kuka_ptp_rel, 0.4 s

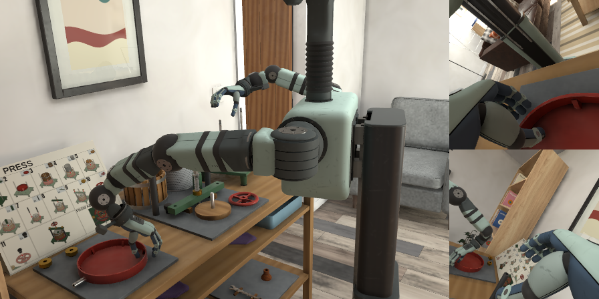R joints 140 93 61 105 41 -52 -83, 425 -302 352, 6 67 -74, 60 57 56, 59, tips 13 3 105, 18 75 106, 3 75 105, -10 76 102. L joints 91 0 26 37 59 -84 159, 501 166 32, -2 1 -100, 88 47 -1, 32, tips 13 -17 104, 18 -62 105, 3 -61 105, -10 -62 102. Torso joints 822. Base. Camera -95 1014 643, 36 -89 -30, -93 -36 -5

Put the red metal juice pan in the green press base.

R: PTP_REL {A1 -0.04, A2 -0.10, A3 -0.07, A4 -0.10, A5 -0.10, A6 -0.03, A7 0.01}
R: GRIP(59.6)
L: PTP_REL {A1 -0.18, A2 -0.06, A3 -0.13, A4 -0.21, A5 -0.27, A6 -0.10, A7 0.19}
L: GRIP(27.0)
L: SET_thumb({thumb_x 0.3, thumb_y -3.8, thumb_z -0.2})
L: SET_index({index_x 0.0, index_y 2.7, index_z 0.0})
L: SET_middle({middle_x 0.0, middle_y 3.0, middle_z 0.4})
L: SET_ring({ring_x 0.0, ring_y 4.0, ring_z 0.0})
